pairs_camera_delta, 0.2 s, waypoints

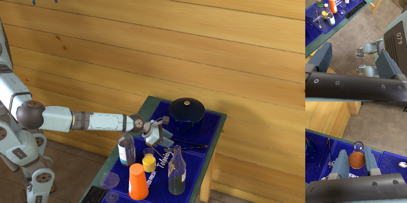R 67 163 1535, 80 43 43, 6 65 -76, 33. L -526 -495 1766, 18 97 -17, -97 15 -17, 94. Camera 1475, -3 -76 -65

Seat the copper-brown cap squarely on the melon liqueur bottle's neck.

R: position x=+12 y=+3 z=+2 rotation rx=+0.0 ry=+0.0 rz=+0.1 grip=-33 | L: position x=+0 y=+0 z=+0
